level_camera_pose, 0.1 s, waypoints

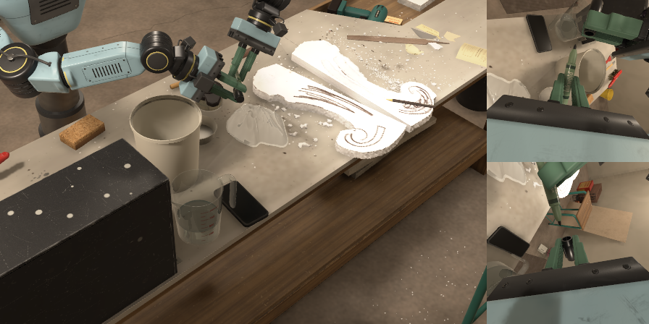R 0 923 1204, 83 56 7, 54 -82 19, 19. L -1 943 1301, -40 75 -52, -85 -52 -9, 15. Camera 1975, 1 69 73, 100 -1 0
R500731551583556507554418519019 L500736575460575448415448491015

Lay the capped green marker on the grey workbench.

R501731552583555508553417517000 L499733575458574447416447492000
